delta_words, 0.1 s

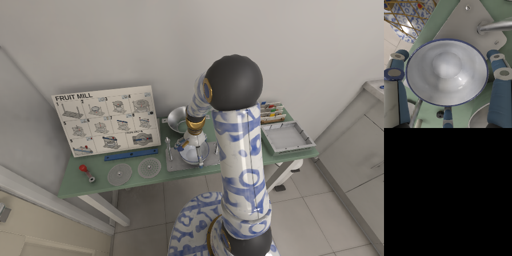R 9 679 432, -2 100 -1, -35 0 94, 142, tips 0 -87 144, 75 43 144, -75 43 144. Base. Head -11 50. Camera 1548, 0 77 64, 100 0 0

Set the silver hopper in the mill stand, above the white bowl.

R up 29 away 1 tipaway 1 ccw 1t500505502i495497502m505498502 B500500500
